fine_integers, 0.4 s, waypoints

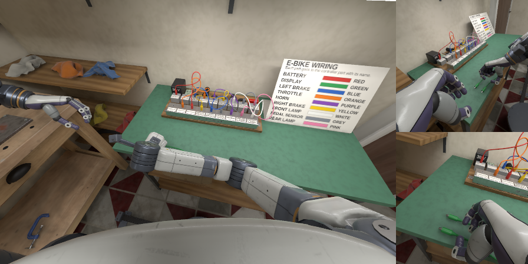R 437 195 35, 14 41 -90, 95 -31 0, 13, tips 18 27 106, 17 67 108, 6 43 74, -10 40 66, -21 39 59. L 466 406 180, -33 -44 -83, -63 76 -15, 24, tips 15 -28 124, 21 -66 125, 4 -66 125, -12 -67 122, -27 -69 109. Base. Camera 125 -4 538, 61 -3 -79, -5 -100 0
43733,19519,3459,-22952,-16583,-5239,1313,1763,2716,10619,1714,6719,10811,583,4339,7407,-955,4016,6552,-2142,3883,5916,46611,40632,17978,8403,-24866,4476,2380,1510,-2751,12443,2097,-6615,12537,408,-6647,12498,-1241,-6715,12170,-2741,-6878,10932,0,0,0

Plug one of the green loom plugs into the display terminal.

44388,22075,1878,-22859,-16678,-5209,1336,1780,2655,10630,1702,6729,10814,579,4347,7425,-963,4001,6544,-2090,3911,5915,46609,40658,17977,8405,-24870,4481,2336,1518,-2753,12445,2095,-6638,12465,409,-6578,12545,-1244,-6710,12173,-2735,-6864,10930,-2,-3,0
